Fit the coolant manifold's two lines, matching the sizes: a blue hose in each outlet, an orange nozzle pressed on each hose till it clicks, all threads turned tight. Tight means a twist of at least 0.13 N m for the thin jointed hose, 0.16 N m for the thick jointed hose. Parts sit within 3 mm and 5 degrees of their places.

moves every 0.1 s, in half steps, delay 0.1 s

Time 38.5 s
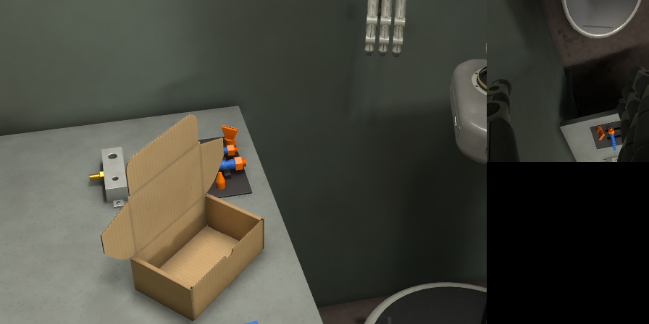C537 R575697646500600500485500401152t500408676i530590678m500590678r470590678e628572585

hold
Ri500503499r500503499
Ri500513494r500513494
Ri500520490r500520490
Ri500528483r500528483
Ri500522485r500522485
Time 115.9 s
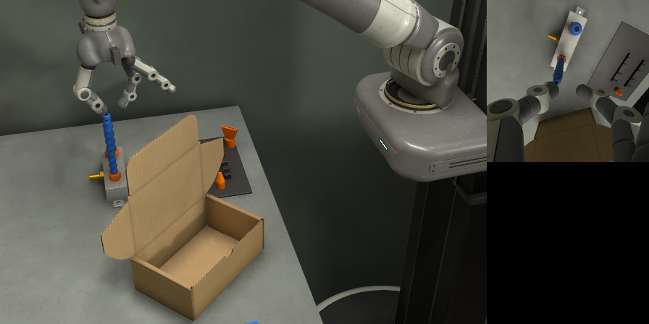C537 R427703579500600500584500554020t500476675i530621661m500520677r470622659e511609535

R575536550500480500500t500500501i500503497m500502501r500502499e526470509
R575540550500480500500m500503501
R575540552500480498500i500505496
R577542554500480498500
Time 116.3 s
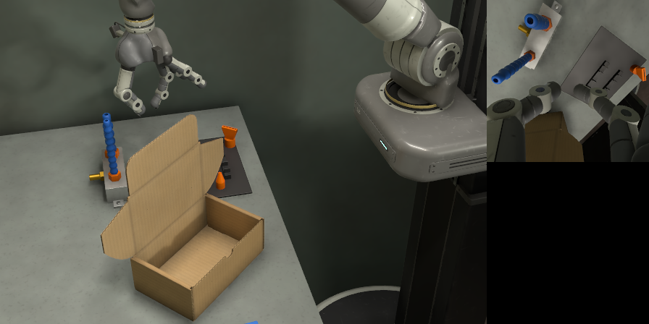C537 R444710590500600500574501567018t500478676i530622660m500519678r470624657e517602538

R575542552500480500500i500503497
R575540550502480500500
R575540550502480500500
R575540552500480498500
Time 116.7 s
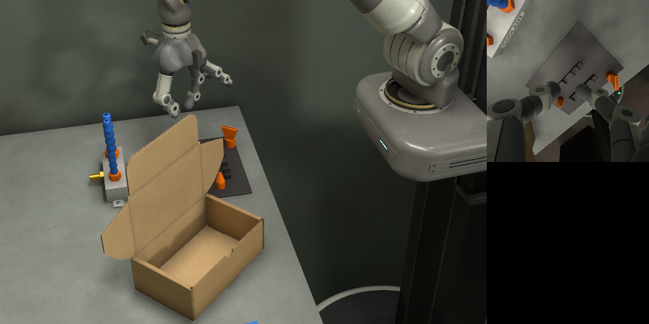C537 R461720602500600500563500578020t500477676i530625657m500521678r470625657e520596545

R575540552500480498500
R573540550500480500500
R569538546500482500500
R555536537502486500500
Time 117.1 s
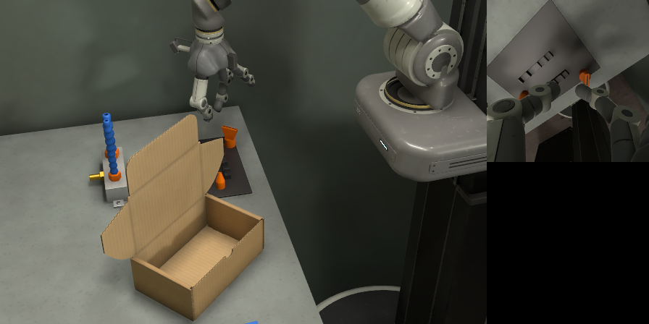C537 R477729613500600499549501587020t500477676i530625656m500521678r470625657e521593555

R537534525502490500500
R520532513
R508528504
R500516500
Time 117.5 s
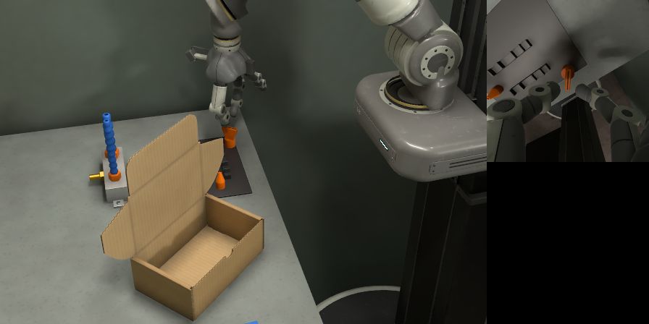C537 R484737618500600500544500590020t500477676i530625656m500521678r470625657e519594562

R500502500500500500500
R500498500
hold
R498502500
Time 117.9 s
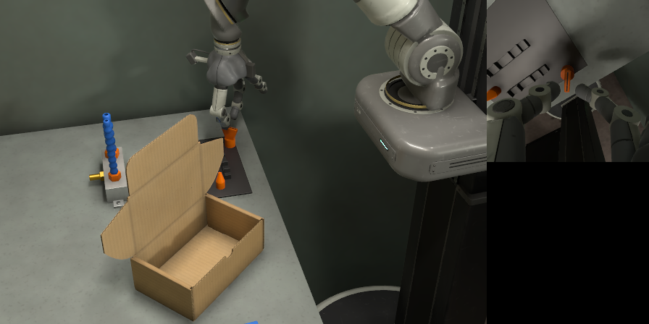C537 R484738618500600500544500590020t500477676i530625656m500521678r470625657e517595562

R498512498
R500522498500498500500
R500526500
R500526502
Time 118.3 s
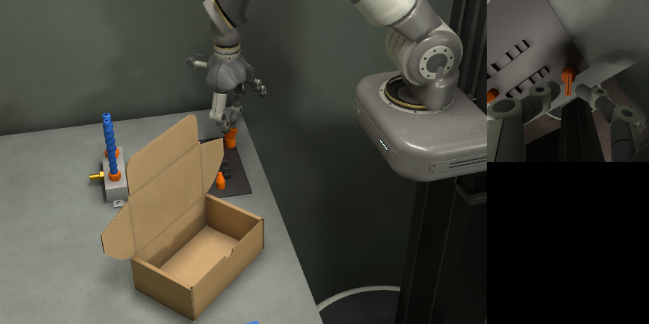C537 R484741618500600500543500590020t500477676i530625656m500521678r470625657e516596563

R500524500
R500522500t500505500m500496500
R500512500500502500500m500495500
Rt500505500m500495500
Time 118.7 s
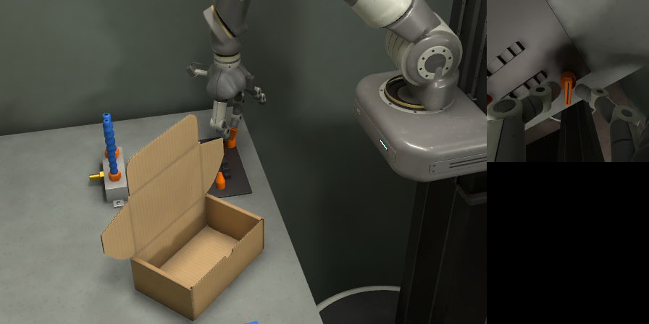C537 R484747618500600500543500590017t500479676i530625656m500519678r470625657e512599565

Rt500505500m500495500
Rt500505500m500495500
Rt500505500m500495500
Rt500501499i500499501m500498499
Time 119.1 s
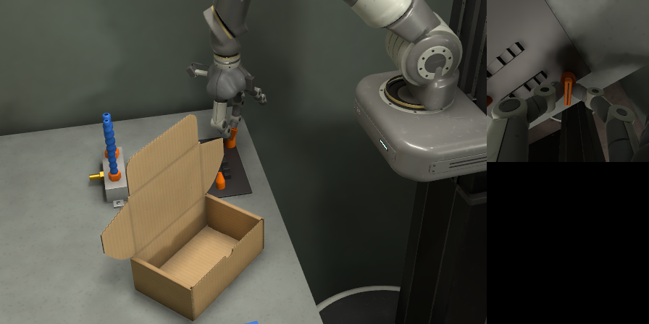C537 R484746618500600500544500590007t500484676i530625656m500514679r470625657e512599565

Rt500509496i500496504m500485493r500497503
R500502500500498500500t500518491i500493506m500472485r500493506
Rt500524488i500493506m500465480
Ri500492506r500492506
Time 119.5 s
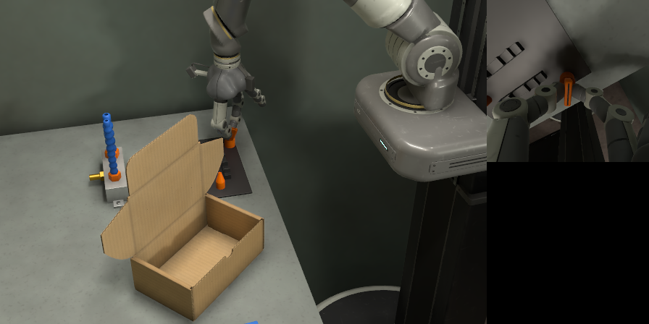C537 R484747618500600500543500590003t500486675i530620661m500512677r470621661e512599565

Ri500492506r500492506
Rt500522489i500492506m500465480r500492506
R500496500i500492505r500492505
R500484500i500492505r500492505
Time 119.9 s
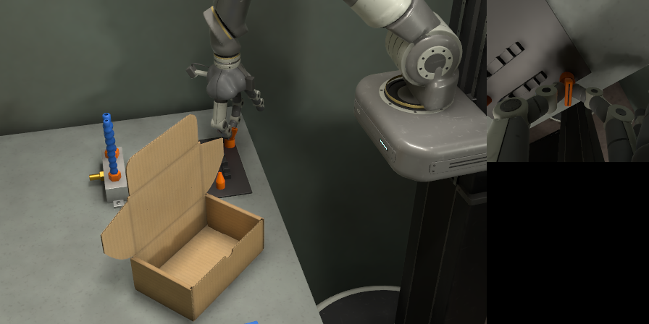C537 R484747618500600500543500590003t500486675i530612667m500512677r470612667e512599565

R500470500i500492505r500492505
R488452496500504500500i500492505r500492505
R472438489500512500500i500493504r500492504
R444442481502522498500
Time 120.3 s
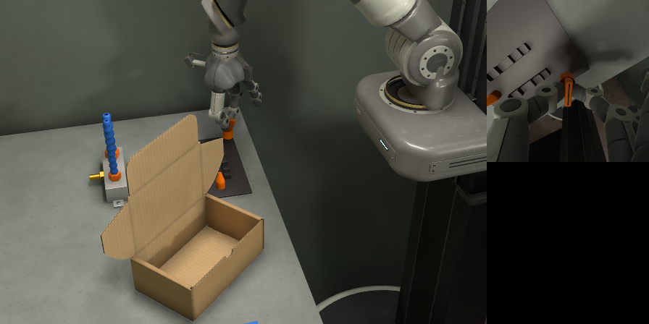C537 R482738618500600500545501589003t500486675i530602673m500512677r470602673e516596563

R423452474502530496500
R411458472502534498500r500496501
R409458472500534498500
R411456472500534498500
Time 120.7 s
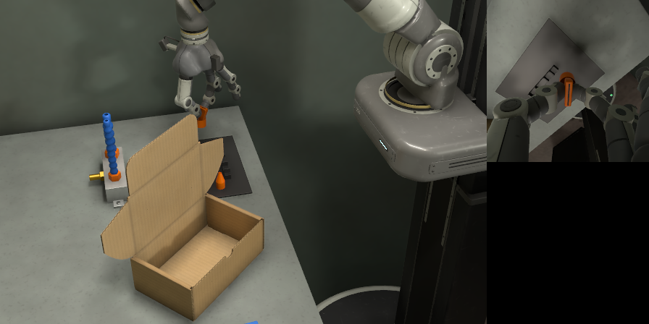C537 R465727612501600501565499576003t500486675i530599675m500512677r470596676e516598552

R411458472502534498500
R411458470502532500500
R413458470500532500500
R413458472500534500500
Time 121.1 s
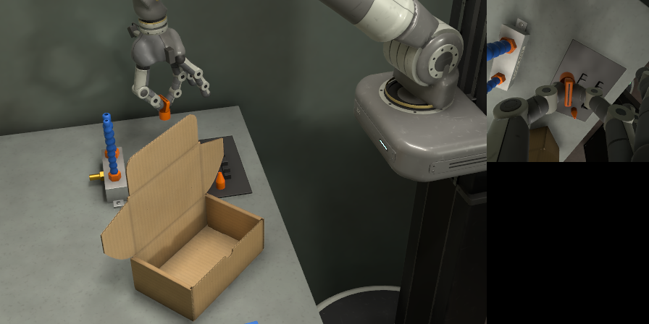C537 R445717605503600501582497557003t500486675i530599675m500512677r470594676e510605545

R413458474500534500500
R415460472500532500500
R421462474500530500500
R435470480500526500500
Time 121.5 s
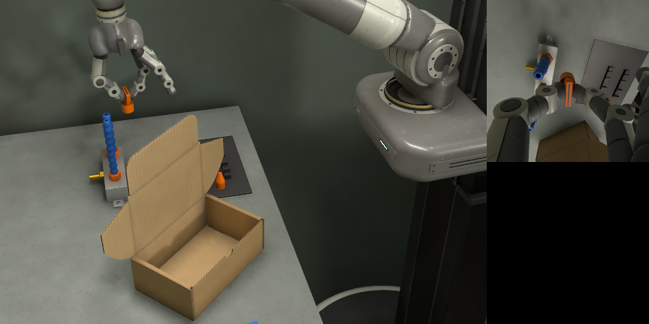C537 R426708599505600501594495533003t500486675i530599675m500512677r470594676e503615544

R450482487500520500500
R470502491500510500500
R488516496500504502500
R496512498
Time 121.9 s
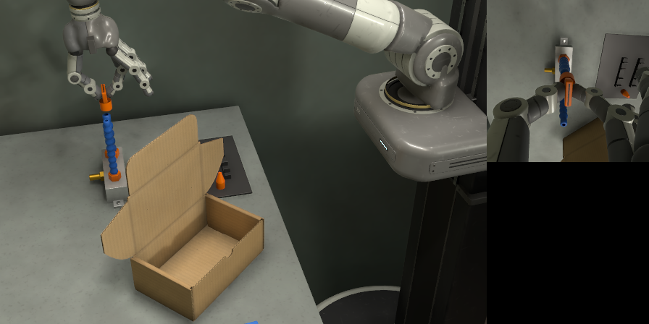C537 R417706596506600501598494521003t500486675i530599675m500512677r470594676e498622547

R500504500
hold
hold
R500506500
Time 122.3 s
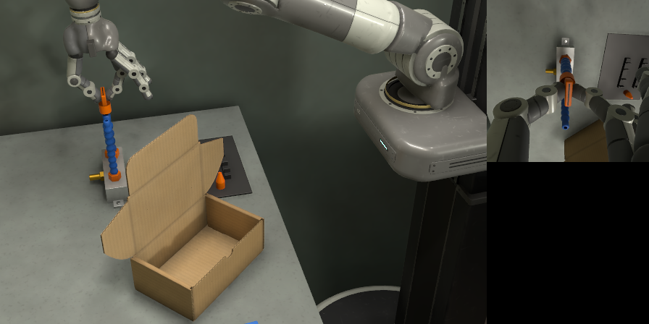C537 R416707596505600501598495520003t500486675i530599675m500512677r470594676e498623546

R502514500
R500518500
R500516500
R500514502
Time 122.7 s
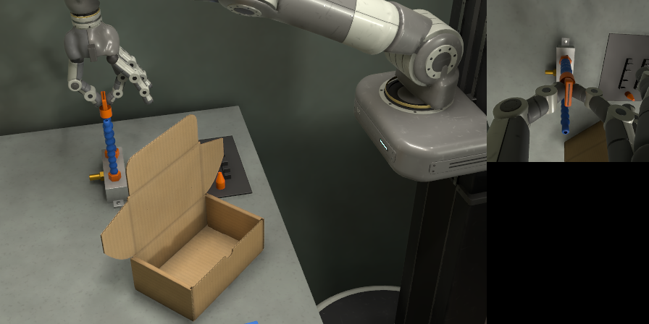C537 R416710596505600501598495521003t500486675i530599675m500512677r470594676e497624546

R500514500
R500516500500500498500
R500518500
R500518500
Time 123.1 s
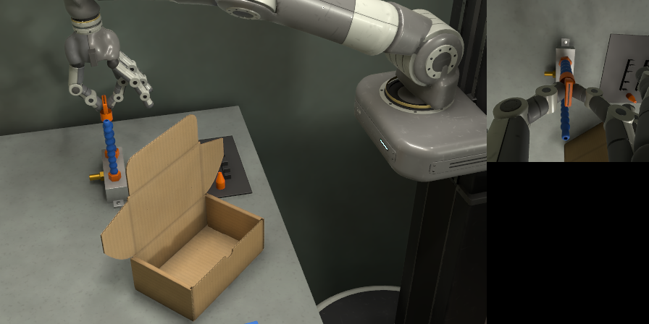C537 R416713596505600501598495521003t500486675i530599675m500512677r470594676e496625546

R502518500
R502520500
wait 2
R502514500
R500508500
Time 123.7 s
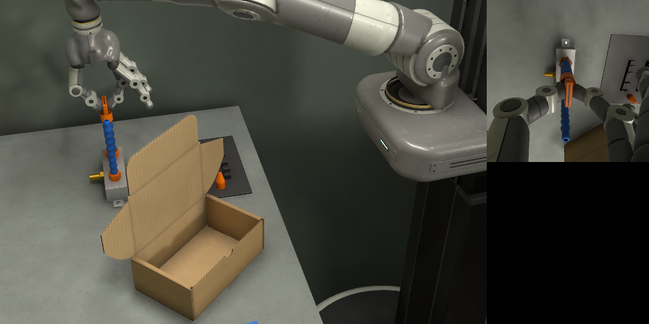C537 R416713596505600501598495521002t500487675i530599675m500512677r470594676e496625546

R500502500
R502498500
hold
hold
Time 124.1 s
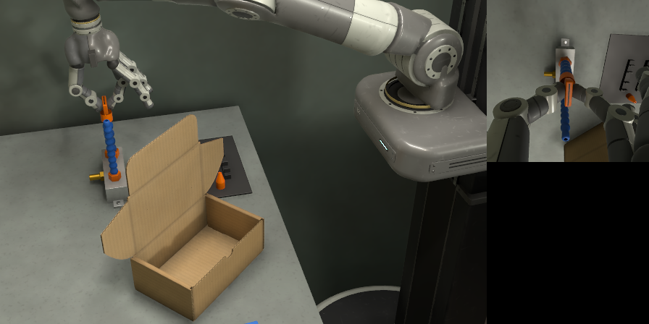C537 R416713596505600501598494521003t500486675i530599675m500512677r470594676e496625546

R500502500
R500506500t500517492i500499500m500473486
Rt500506498m500490497
R500506500500502500500t500499500i500501500m500501500
Rt500498500i500501500m500502500e498508494
R502506500500498500500t500497500m500503500
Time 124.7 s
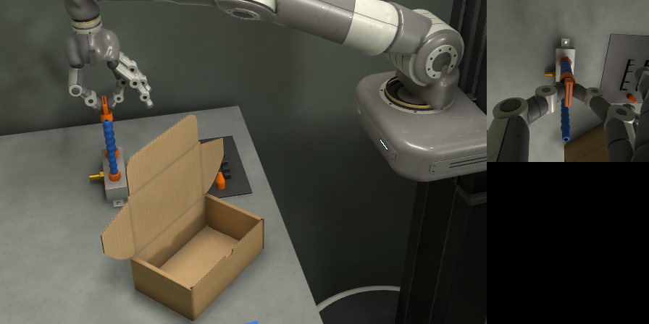C537 R416713596505600501598495520005t500486675i530598675m500514678r470594676e496625546

Rt500496500m500503500
Rt500490500i500512492m500508500r500514493
R500500500t500490500i500519488r500517491
Rt500493500i500519487m500506500r500521488
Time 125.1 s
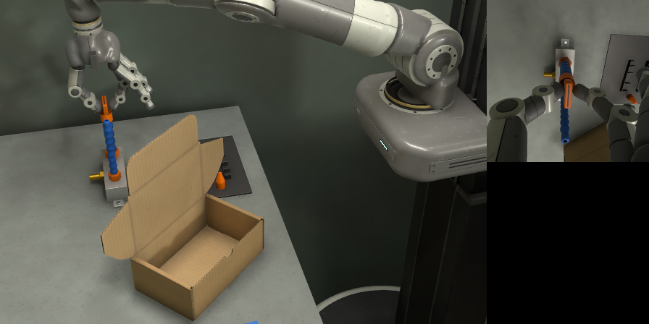C537 R417713596505600501598495521014t500481675i530601674m500518678r470597675e496626545

Ri500514489r500515490
R500496500i500506495r500512491
R500484500i500503497m500501500r500509493
R502470500i500504497
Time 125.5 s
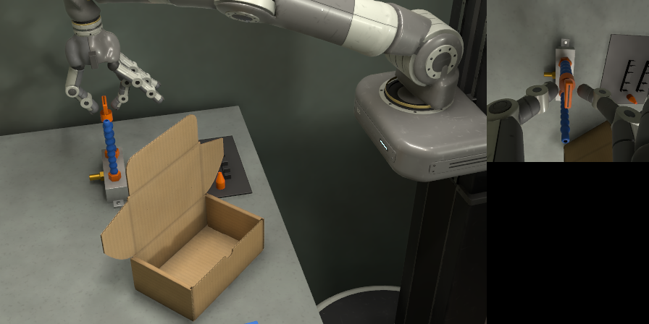C537 R416713596505600501598495521026t500474675i530618663m500524678r470618662e496626545

R508450498i500505495
R518440494498502500500
R546472487496508500500
R575516480496514502500
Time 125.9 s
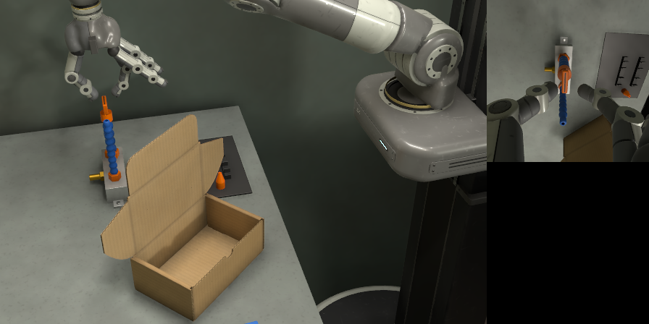C537 R418703595505600500598495520027t500474675i530623658m500524678r470625657e499620545

R585540474494516502500
R587546474494514500500
R585550478496514500500
R585550476496514500500
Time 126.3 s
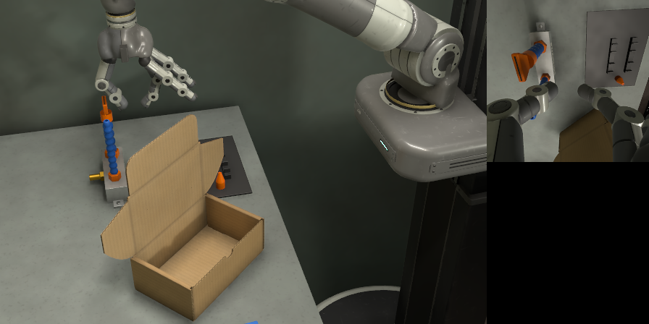C537 R436710590503600496600498509027t500474675i530624657m500524678r470624657e509612535

R585550476494514500500
R585550476494514500500e529490469
R585550478496514500500
R583548476496514500500
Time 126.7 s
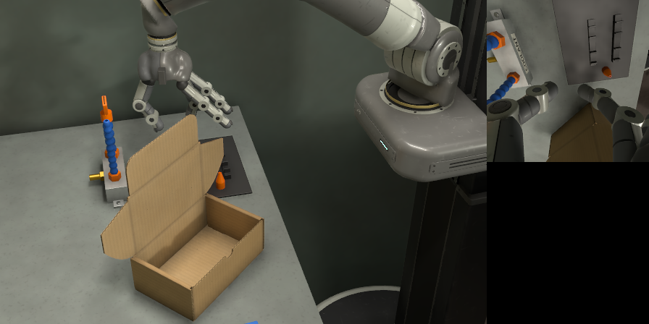C537 R455722585501600491600499498027t500474675i530624657m500524678r470624657e516608528

R581548476494514500500
R577546478494512500500
R562542484496510500500
R544540489498508500500
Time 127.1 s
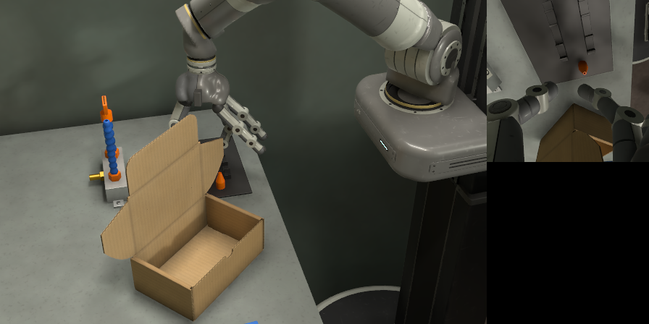C537 R473732580499599487599500488027t500474675i530624657m500524678r470624657e522606524

R522534493
R506528498
R500516500
hold
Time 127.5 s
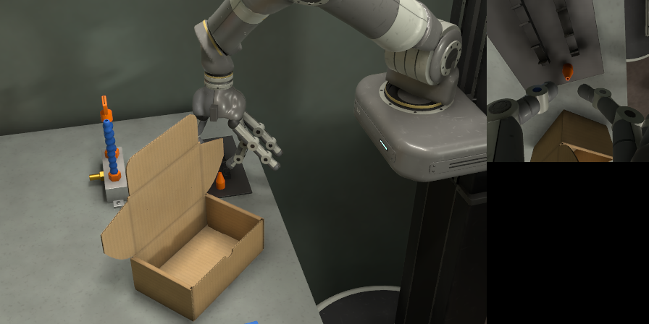C537 R479740578498599486599500484027t500474675i530624657m500524678r470624657e520608522

hold
R500510502
R500520502
R500524500
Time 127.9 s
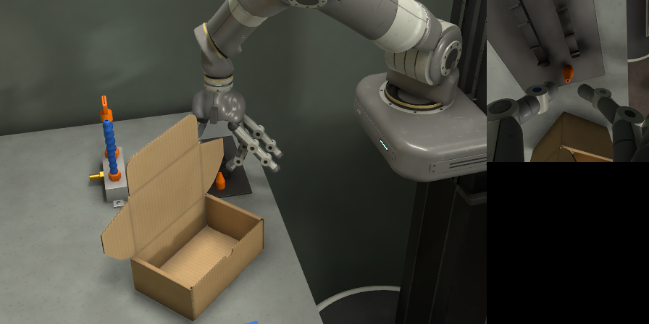C537 R479742578498599486599500484027t500474675i530624657m500524678r470624657e519609522

R500526498
R500526500
R500524502
R500522500
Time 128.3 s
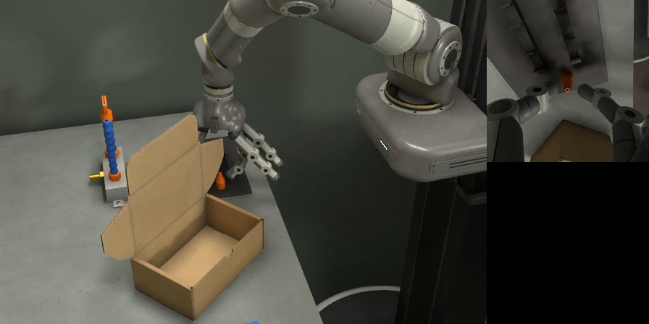C537 R479747578498599486599500484027t500474675i530624657m500524678r470624657e516613523

R500516500t500503500m500496500
R500510500
R500504500500502500500t500504500m500496500
Rt500504500m500496500
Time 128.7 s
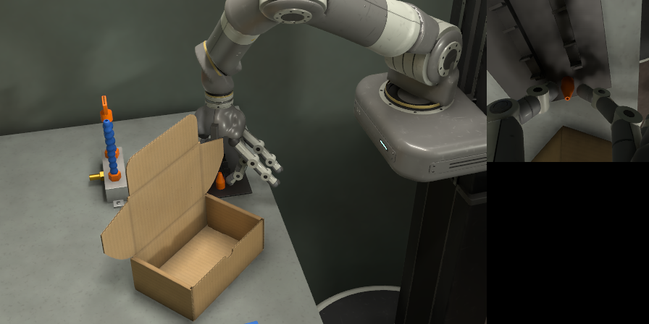C537 R479751578498599486599500484023t500476675i530624657m500522678r470624657e513616523

Rm500496500
R500498500t500504500m500496500
Rm500496500
Rt500503499i500499501m500494498
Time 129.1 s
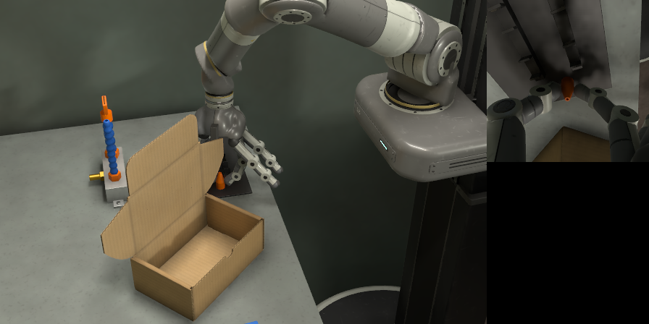C537 R479751578498599486599500483016t500479675i530624657m500518678r470624657e513616523

R500500500500498500500t500511495i500496504m500480491r500497503
Rt500520491i500493506m500468483r500493506
Rt500522490i500492506m500466482r500491508
Rt500522490i500492506m500466482r500492506
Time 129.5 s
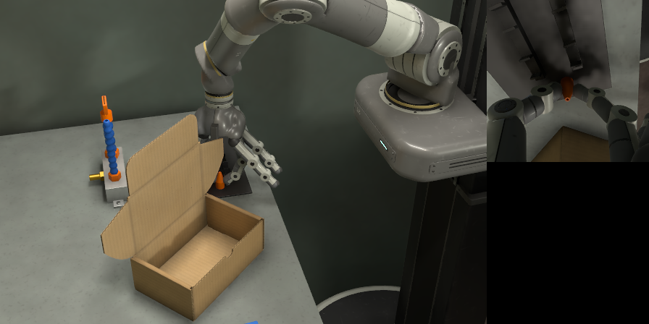C537 R479751578498599486599500484011t500481675i530621660m500516677r470622660e513616523

Ri500492506r500492506
R500498500i500492505r500493505
R500486500i500492505
R500470500i500492505
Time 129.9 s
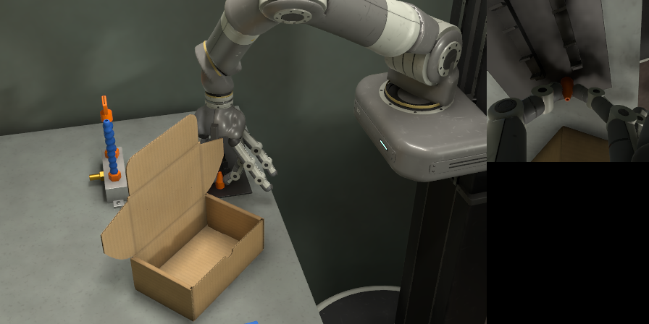C537 R479751578498599486599500484011t500481675i530611667m500515677r470608670e514616523

R502450500i500492505r500501499
R502430500i500492505
R500414500i500491504
R498404500
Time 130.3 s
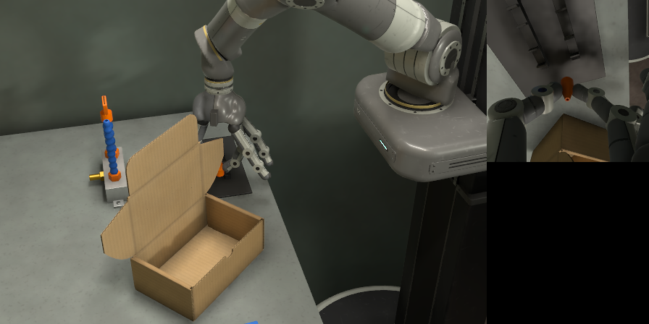C537 R479740578498599486599500484011t500481675i530602673m500515677r470604673e520608523

R488404500
R476408499
R454416499
R436426496
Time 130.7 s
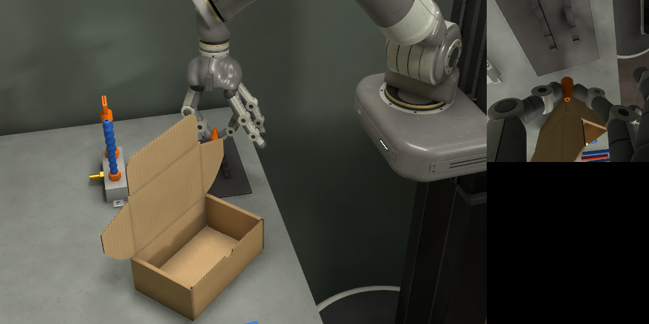C537 R477719578498599487599500484011t500481675i530595675m500515677r470603673e532597524

R420442496
R412458496
R404472495498500498500
R402478495
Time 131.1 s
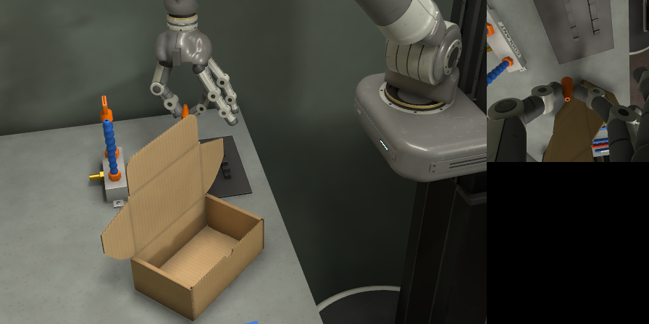C537 R460705577498599487599499484011t500481675i530595675m500515677r470603674e529598526

R402482497500500500500
R404482495
R406482496
R414484496
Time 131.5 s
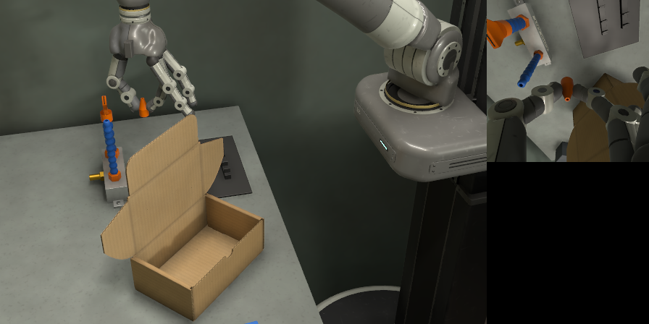C537 R439701576500599486599497484011t500481675i530595675m500515677r470603674e516607530

R430492496498500500500
R448500499
R470510499
R488516500
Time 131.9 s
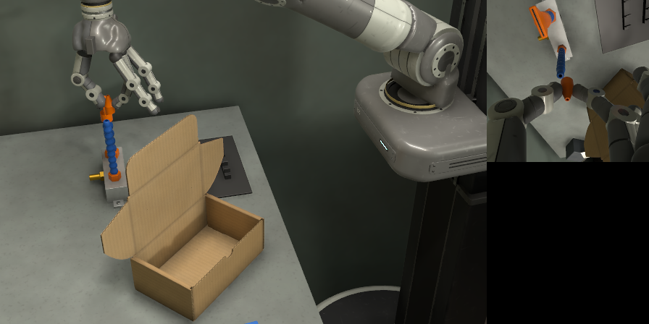C537 R423699575502599486599496484011t500481675i530595675m500515677r470603674e506615536

R498512500
hold
hold
hold
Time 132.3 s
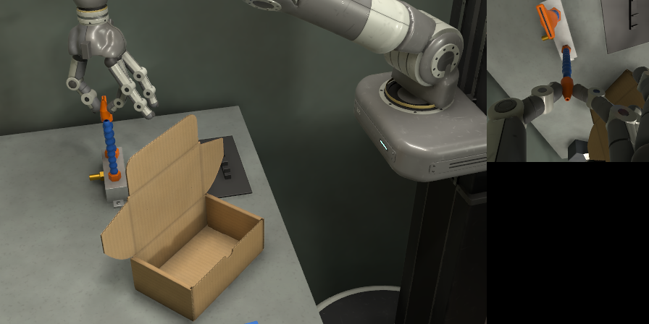C537 R421701575501599486599497484011t500481675i530595675m500515677r470603674e505616536

R502508500
R502516500502500502500
R500516500
R500514498500500500500
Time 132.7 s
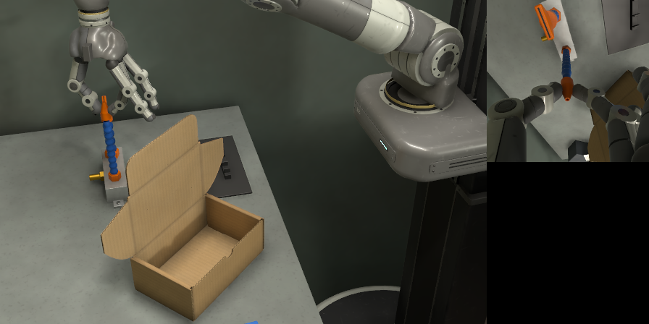C537 R421703575500599486599498484011t500481675i530595675m500515677r470603674e505617535

R500514500
R500514502
R500514500
R500514500
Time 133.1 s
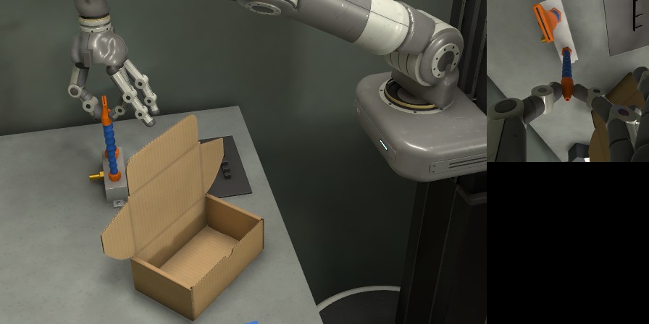C537 R421706575500599486599498484011t500481675i530595675m500515677r470603674e505618535

R500516500
R500518500
hold
hold
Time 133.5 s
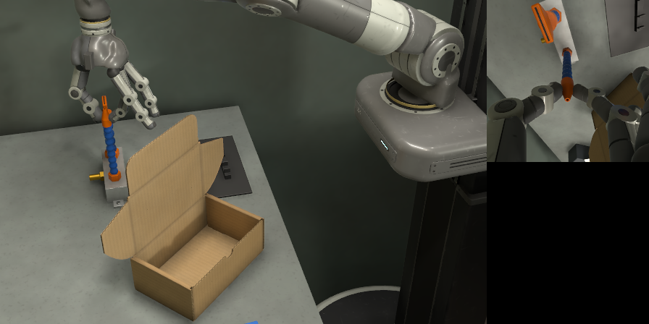C537 R421707575499599486599498484011t500482674i530595675m500515677r470603674e504619535

R500512500
R500506500
R500502500
R500498500
hold
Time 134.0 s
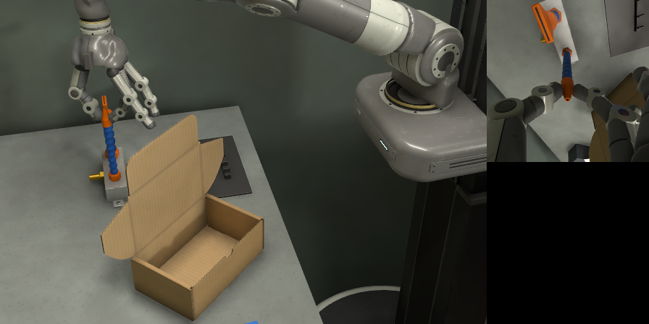C537 R421707575500599486599498484010t500482674i530595675m500515677r470603674e504618535

hold
R500502500
R500506500t500517493i500499501m500474487r500504498
Rt500506498i500500501m500491497r500501499
R500506500500502500500t500499500i500500499m500501500r500499500
Rt500498500i500500499m500502500r500499501
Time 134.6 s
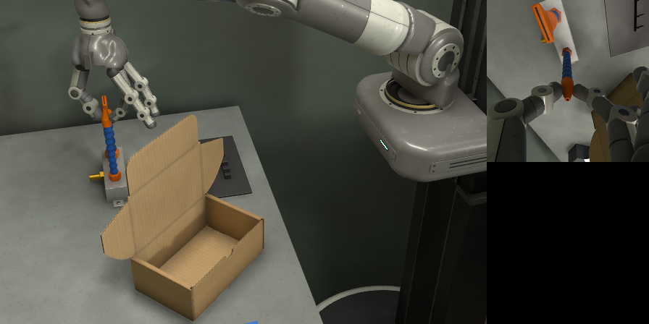C537 R421707575500599486599498484012t500481675i530595676m500516677r470604673e504618535

Rt500497500m500502500
R500504500500498500500t500496500i500501500m500503500
Rt500493500i500515493m500506500r500510493
Rt500492501i500517491m500507501r500511492
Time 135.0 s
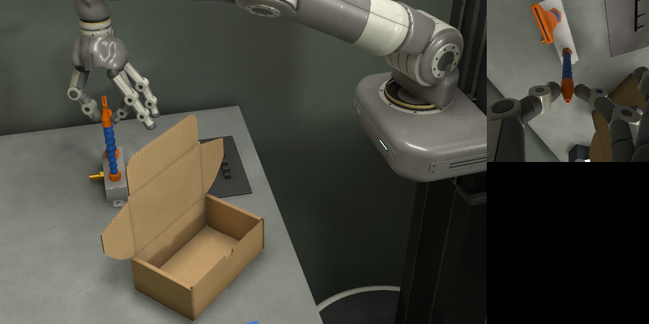C537 R421707575500599486599498484019t500477675i530596675m500520677r470604673e504619535

Rt500496501i500520488m500505501r500516488
R500498500t500499501i500516488r500512491
R500488500r500510492
R502474500i500508494
